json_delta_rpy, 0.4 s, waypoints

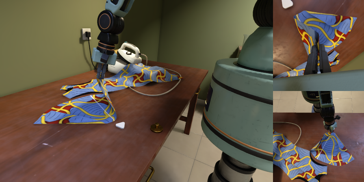R 576 180 925, 20 13 -97, 59 77 23, 5. Camera 138 630 1150, 45 -80 -40, -86 -51 4

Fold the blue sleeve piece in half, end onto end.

{"arm": {"position": {"x": 68.0, "y": 81.9, "z": -37.5}, "rotation": {"roll": 3.9, "pitch": -3.7, "yaw": -6.3}, "grip": 0.08}}
